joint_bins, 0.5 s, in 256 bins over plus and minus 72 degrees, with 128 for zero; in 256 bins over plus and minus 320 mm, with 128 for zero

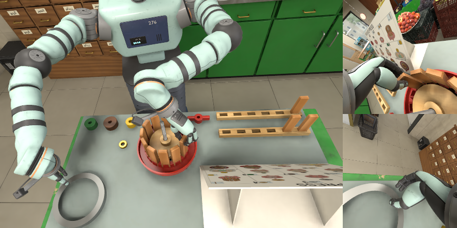R joints 105 46 -123 46 -89 106 -58, 612 -347 60, 24 17 -96, -78 -55 -29, 31, tips 13 17 105, 20 61 105, 6 61 105. L joints 105 29 -79 72 115 -131 160, 599 64 156, -2 0 -100, -62 -78 1, 8, tips 13 -28 105, 20 -49 105, 5 -49 105. Torso joints 220. Base. Camera 892 25 686, -60 2 -80, 15 98 -8

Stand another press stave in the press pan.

128 128 128 128 128 128 128 97 128 128 128 128 128 128 128 128 128 127 128 128 128 126 129 128 0 128 128 128 128 128 128 128 128 128 128 128 128 128
